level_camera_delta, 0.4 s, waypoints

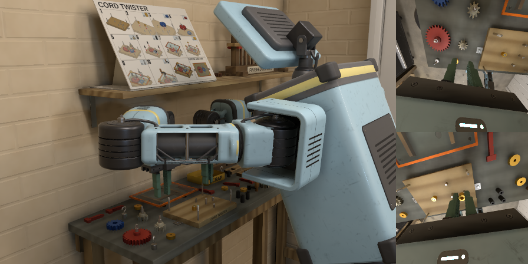R 28 447 1328, 1 100 1, 63 -1 78, 14. L -110 414 1121, 0 100 0, 72 0 69, 25. Base. Camera 540, 0 21 98, 100 1 0

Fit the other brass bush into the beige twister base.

R492530458499501500487 L500500500500499500500 B500500500
